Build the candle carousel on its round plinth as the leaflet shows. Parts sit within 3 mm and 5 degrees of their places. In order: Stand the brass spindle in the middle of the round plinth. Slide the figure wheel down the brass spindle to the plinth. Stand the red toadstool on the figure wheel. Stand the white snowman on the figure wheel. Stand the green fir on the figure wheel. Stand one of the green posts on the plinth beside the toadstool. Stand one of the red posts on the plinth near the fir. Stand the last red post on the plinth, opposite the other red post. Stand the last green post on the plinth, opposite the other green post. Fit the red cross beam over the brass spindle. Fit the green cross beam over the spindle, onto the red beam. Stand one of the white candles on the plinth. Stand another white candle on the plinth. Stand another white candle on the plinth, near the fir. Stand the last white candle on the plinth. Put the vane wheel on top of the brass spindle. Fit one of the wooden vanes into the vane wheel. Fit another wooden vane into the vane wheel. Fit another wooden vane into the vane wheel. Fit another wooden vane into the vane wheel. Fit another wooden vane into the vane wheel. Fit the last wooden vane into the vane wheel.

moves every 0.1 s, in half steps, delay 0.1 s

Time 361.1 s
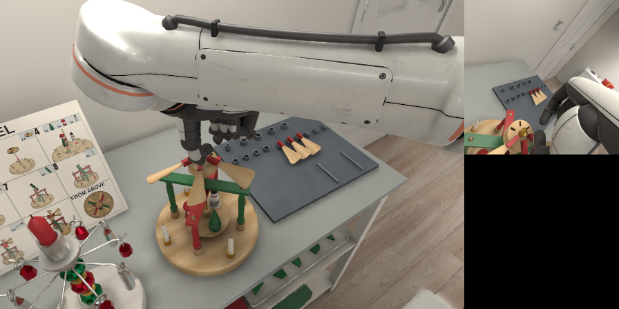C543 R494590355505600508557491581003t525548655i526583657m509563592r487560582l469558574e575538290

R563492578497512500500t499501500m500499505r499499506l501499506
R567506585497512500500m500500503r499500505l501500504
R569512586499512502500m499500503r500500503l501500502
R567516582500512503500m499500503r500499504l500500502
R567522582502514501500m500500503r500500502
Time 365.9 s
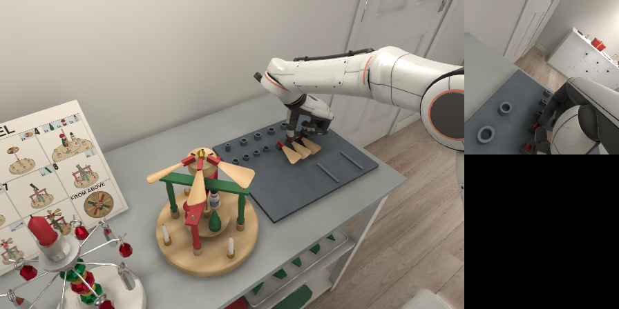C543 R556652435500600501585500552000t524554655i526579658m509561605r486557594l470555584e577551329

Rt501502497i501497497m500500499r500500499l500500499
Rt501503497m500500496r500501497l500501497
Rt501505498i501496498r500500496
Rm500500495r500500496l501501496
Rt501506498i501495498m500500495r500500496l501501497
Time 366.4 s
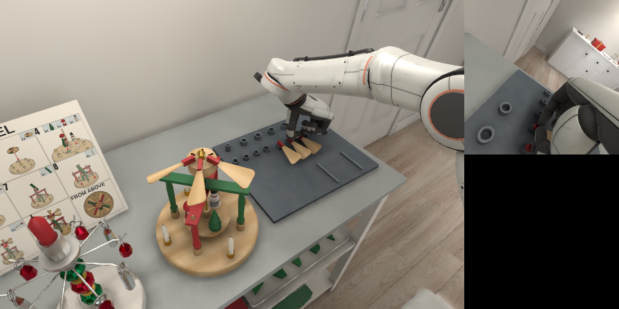C543 R556652435500600501585500552000t524554654i526578657m509562602r486557590l469556581e577551329

Ri501494497r500500496l501501497
Rt501507497m500500496r500501496l500501497
Ri501493497m500500496r500501496l500501497
hold
Rt501509496i501492496m500501497r499501497l500501497
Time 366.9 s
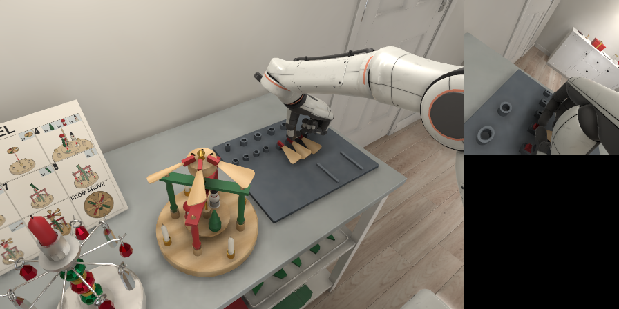C543 R556652435500600501585500552000t524554654i527578657m509562595r486558584l469558576e577551329

hold
Rt501510496i501491495m500501497r500501497l500501498
hold
Ri502491495m500501497r500502498l500500498
R501498498
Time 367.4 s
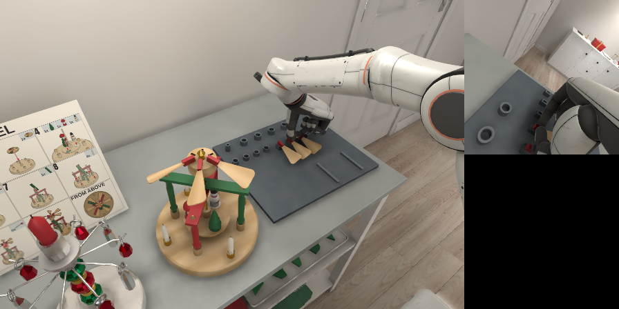C543 R556652435500600501585500552000t524554655i526578657m509563591r486559581l469559573e577551329

R501484498
R501464498
R500440497
R497426495500496500500
R490412484500490500500
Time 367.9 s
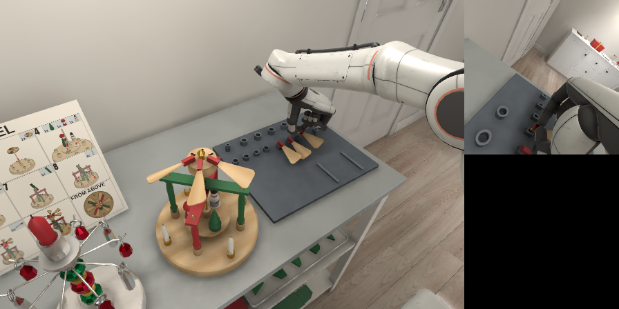C543 R555643435499600501585500552000t524555655i526578657m509564589r486560580l469559572e579549325

R481404473502486501500
R471404463502482501500
R466412453502476501500
R458418444502470501500
R455426439500468503500
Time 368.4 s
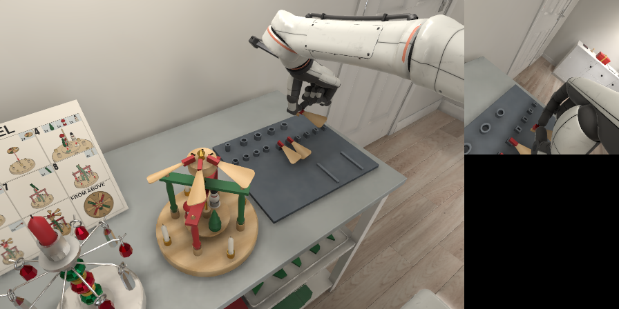C543 R548618426498600502575500567000t524555655i526578657m509564589r486560580l469559572e584540310

R450434435500466503500
R447440432502464504500
R445446431501462506500
R450452432499464504500
R448456431499462504500
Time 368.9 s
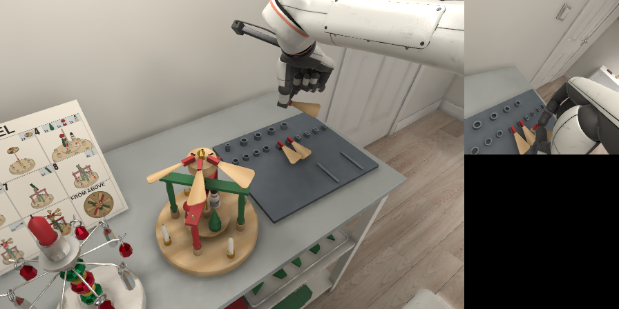C543 R533601408495600503548500588000t524555655i526578657m509564589r486560580l469559572e593534294

R445460431501462506500
R447466432499464507500
R447470432498462506500
R447474432498462506500
R447476432498462506500
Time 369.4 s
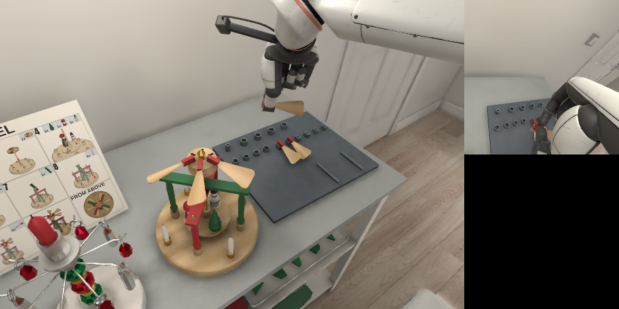C543 R517592389491600501513500599000t524555655i526578657m509564589r486560580l469559572e601532284

R448480434498464506500
R446482434498462506500
R446486434498462506500
R446492434498462506500
R449500437496464505500
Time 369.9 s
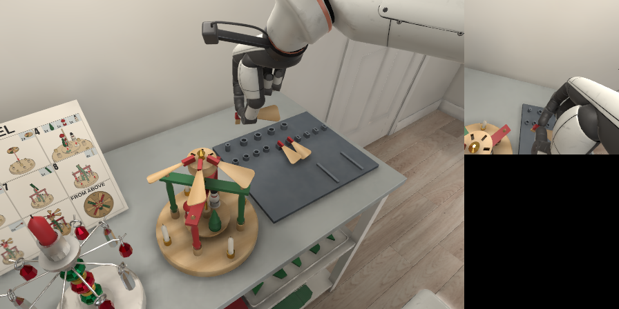C543 R502587370489599497478500597000t524555655i526578657m509564589r486560580l469559572e605532280

R449508439495466506500
R462518452498474506500
R476524470496484505500t503509495r499501499
R490518487497492503500
hold
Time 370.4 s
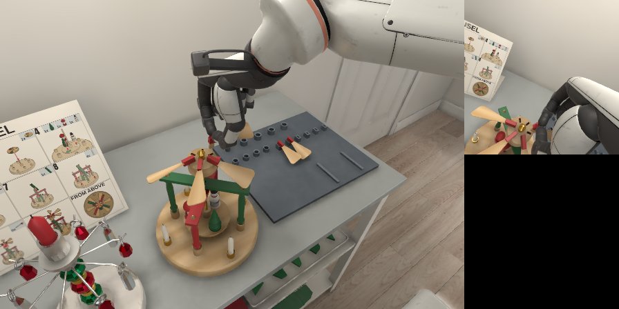C543 R491591357488599492455501589000t524555655i526578657m509564589r486561580l469559572e606532279

R502500501
hold
hold
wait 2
R503500503
hold
